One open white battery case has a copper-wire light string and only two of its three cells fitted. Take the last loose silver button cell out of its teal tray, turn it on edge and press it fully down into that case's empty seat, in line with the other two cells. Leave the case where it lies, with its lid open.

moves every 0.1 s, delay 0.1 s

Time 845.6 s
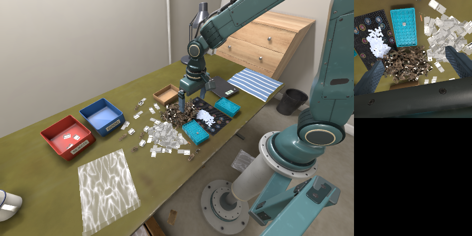C549 R518605363500600500425500434110

hold
R501501500499502499500
R503502500498505498485
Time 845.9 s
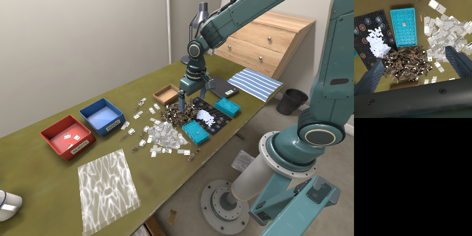C549 R518605363500600500425500434110

R505505499495510496500
R508508498492515494470
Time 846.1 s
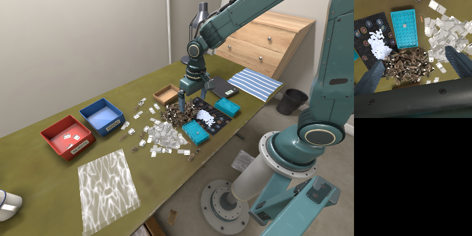C549 R519606363503600497421500439110

R510512498488521493500
R513516498485526492464
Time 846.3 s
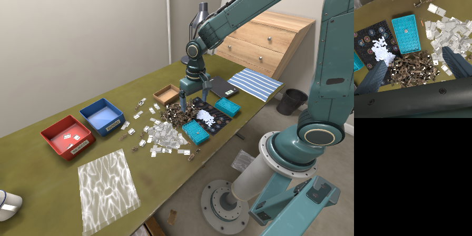C549 R521608362506599489414500450080

R513519498482530493500
R512522498480532494485
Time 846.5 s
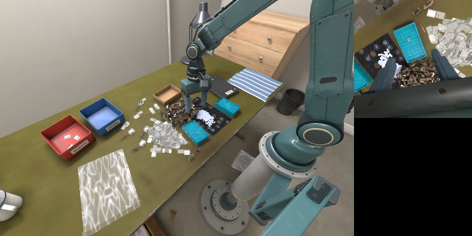C549 R523611362508598479407500463064

R511525498478534496500
R510528499477536499485
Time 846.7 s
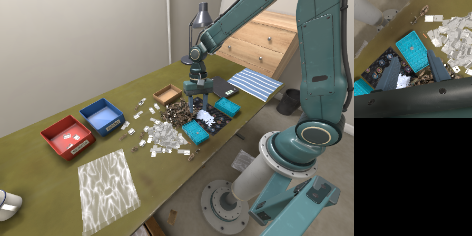C549 R525615362505593464401500484049

R508530499476537502500
R505530499477536504500
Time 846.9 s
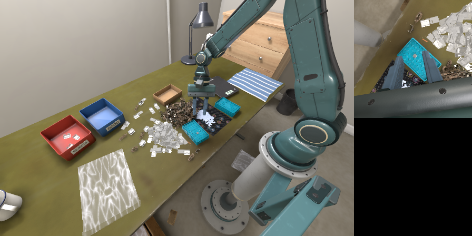C549 R527623361491584447401499516034

R503530499478534507500
R502529499481532509500
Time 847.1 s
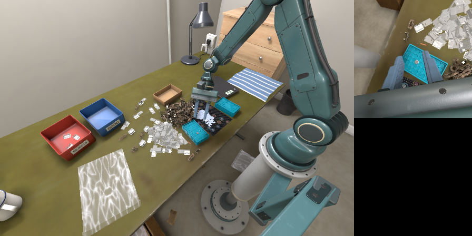C549 R528629361474575439408500539034

R501527499484529510500
R500525499487525509500
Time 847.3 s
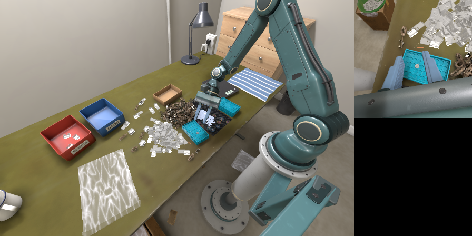C549 R528634361457565438418500557034

R500523500490520508500
R499520499493515506500
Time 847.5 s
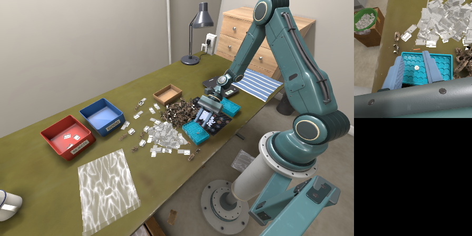C549 R528639361444557440427500569034

R499515500496509504500
R499510499498504502500
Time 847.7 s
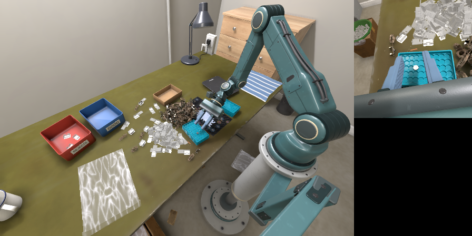C549 R528642360438554443433500574034

R500505500500501501500
hold
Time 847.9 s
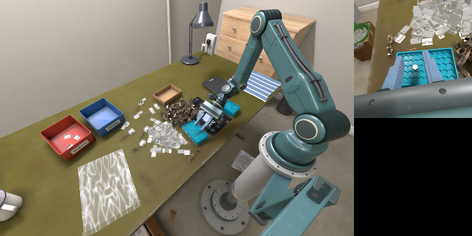C549 R528643360437553443433500575034

R500501500
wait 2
R499504499
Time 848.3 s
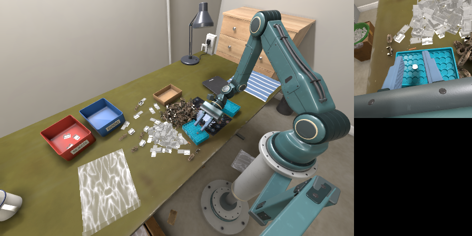C549 R528644360437553443433500575034

R499508497500500500484
R498513496
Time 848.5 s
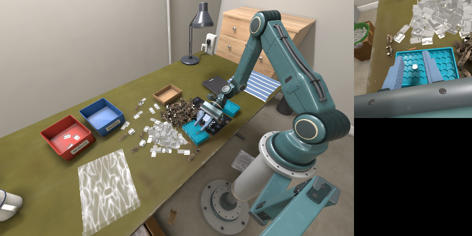C549 R528644360437553443433500575034

R498515496
R499515498
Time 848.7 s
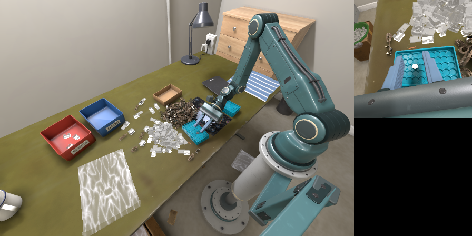C549 R527647359437553443433500575034

R500512499
R500508500
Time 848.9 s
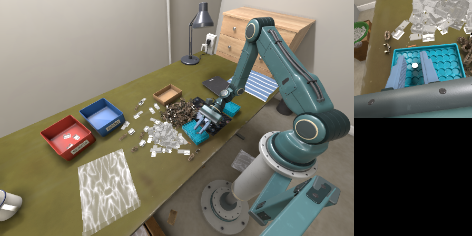C549 R527649359437553443433500574018

hold
R500501500
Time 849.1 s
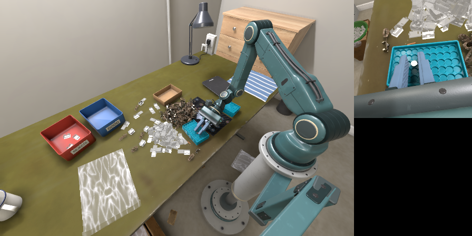C549 R527651359437553443433500575018

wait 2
R500500500500500500497
R500500500500500500496
hold
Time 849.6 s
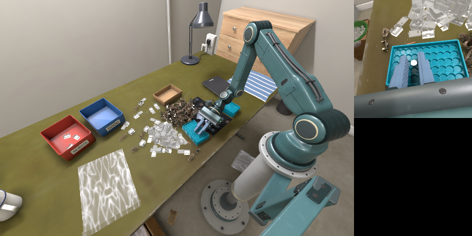C549 R527652359437553443433500575018

hold
R500500500500500500497
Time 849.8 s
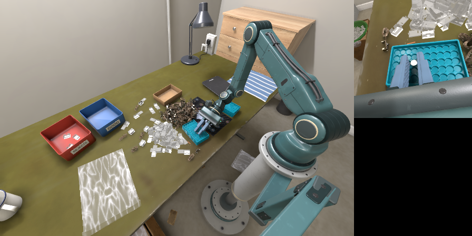C549 R527652359437553443433500575014

hold
R500500500500500500497
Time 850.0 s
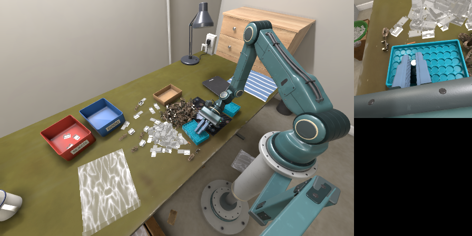C549 R527652359437553443433500575011

hold
hold
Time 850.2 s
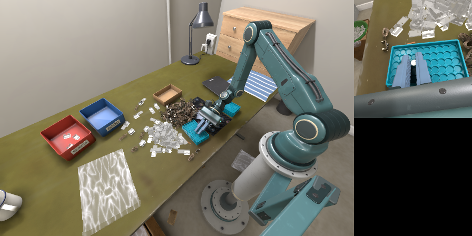C549 R527652359437553443433500575011

hold
R499497500
R499493500
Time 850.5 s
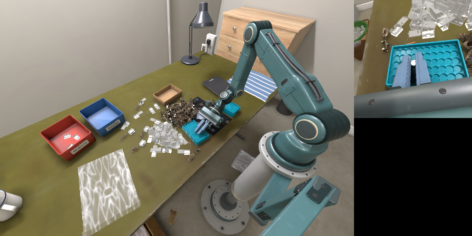C549 R527651359437553444433500575011

R498486500502497498500
R496480500503493496500
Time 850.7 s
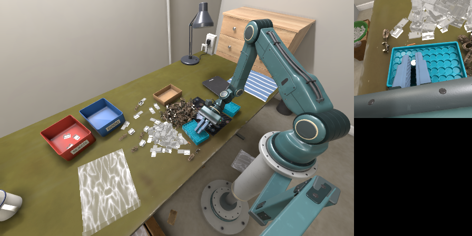C549 R527649359438554443433500574011

R491475502506487494500
R485473503509482493500
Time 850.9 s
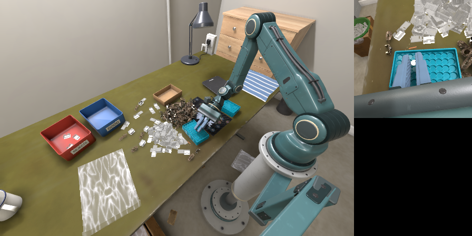C549 R525644359444558441427500568011

R477472504512477492500
R470474506514474491500
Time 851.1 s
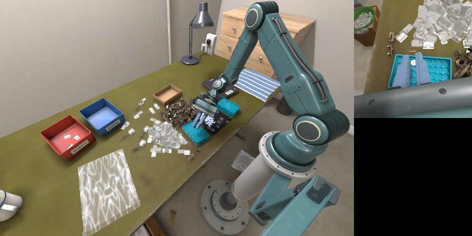C549 R521639360457566438418499557011

R463478509517471491500
R458482510520469492500
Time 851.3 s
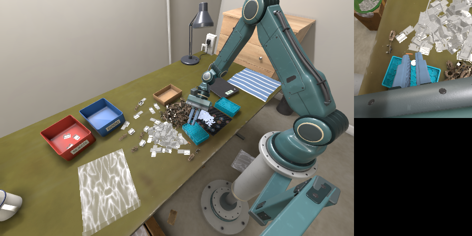C549 R516635361469572438410500545011

R452487511522466495500
R451493512523465497500
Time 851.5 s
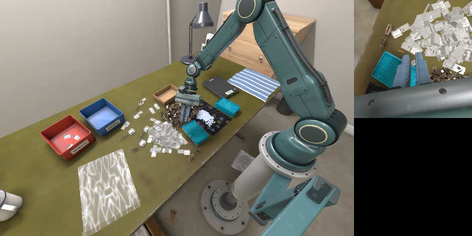C549 R508632363486582444403500523011

R449498514524464500500
R449501514525463503500
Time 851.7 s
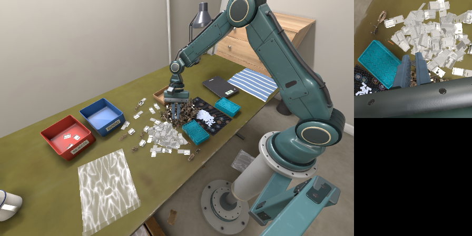C549 R495630366503592460400500492011

R450506515524463506500
R450510515523463509500
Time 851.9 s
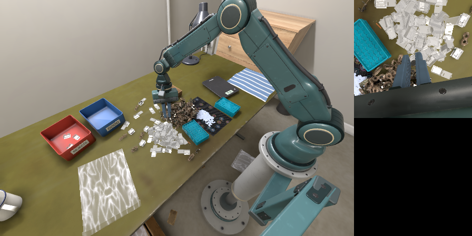C549 R485631369507597477405499467011

R451514516521465511500
R454517516519467513500
